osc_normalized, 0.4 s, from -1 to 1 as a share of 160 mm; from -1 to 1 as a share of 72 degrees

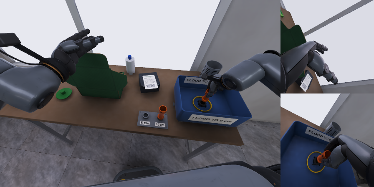R 432 -395 140, 0 0 -100, 81 -59 0, 28, tips 17 23 123, 25 67 125, 6 69 124, -14 43 56. L 493 90 406, 51 -85 14, -84 -47 26, 96, tips 17 13 122, 29 -106 123, 6 -107 125, -18 -107 121. Base. Camera 125 -10 570, 62 -8 -78, -13 -99 0

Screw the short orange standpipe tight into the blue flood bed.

[-0.001, -0.007, -0.035, 0.000, 0.000, 0.000, 0.72, 0.000, 0.000, 0.000, 0.000, 0.000, 0.000, 0.000, 0.000, 0.000, 0.000, 0.000, 0.000, 0.000, 0.000, 0.000, 0.000, 0.000, 0.000, -1.00, 0.000, 0.000, 0.000, 0.000, 0.000, 0.000, 0.000, 0.000, 0.000, 0.000, 0.000, 0.000, 0.000, 0.000, 0.000]
